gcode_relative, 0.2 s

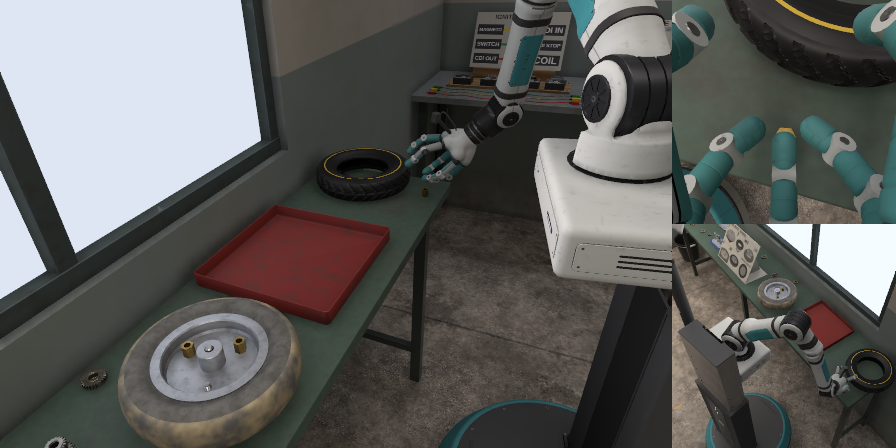R 391 -415 73, 73 6 -68, -51 -62 -60, 58, tips 0 -73 146, 69 -23 146, 11 16 146, -11 15 147, -20 -6 147. Base. Camera 289 758 611, 26 -82 -51, -96 -26 -6

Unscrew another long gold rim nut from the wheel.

G91 G1 X0.4 Y0.0 Z8.3 A-1.0 B7.6 C-0.1 S51.7
M100 (thumb) 0.0 7.0 -0.1
M100 (index) -6.5 1.5 -0.1
